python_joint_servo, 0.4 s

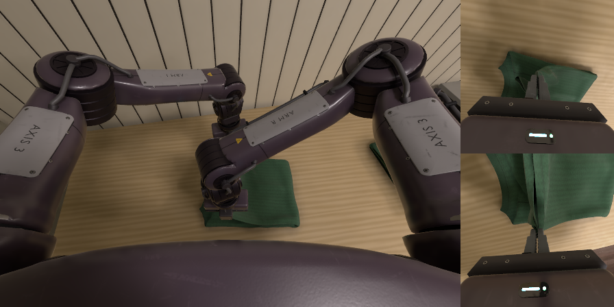R joints 93 4 -115 115 -69 -7 20, 288 5 145, 0 -5 -100, -1 -100 5, 3. L joints 89 6 -111 71 -67 7 -15, 520 -4 146, 0 -5 -100, 15 -99 5, 3. Torso joints 840. Base. Head 0 58. Camera 126 0 737, 53 0 -85, 0 -100 0
right.servo_j([1.617, 0.062, -2.009, 2.002, -1.205, -0.126, 0.347])
right.gripper.move(0.003)
left.servo_j([1.555, 0.104, -1.944, 1.234, -1.164, 0.124, -0.260])
left.gripper.move(0.003)
torso.move(0.840)
base.move(0.000, 0.000, 0.000)
head.move(-0.003, 1.012)

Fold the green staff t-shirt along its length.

right.servo_j([1.600, 0.045, -2.021, 1.974, -1.197, -0.137, 0.338])
right.gripper.move(0.002)
left.servo_j([1.521, 0.143, -1.908, 1.291, -1.179, 0.063, -0.080])
left.gripper.move(0.000)
head.move(-0.005, 1.011)
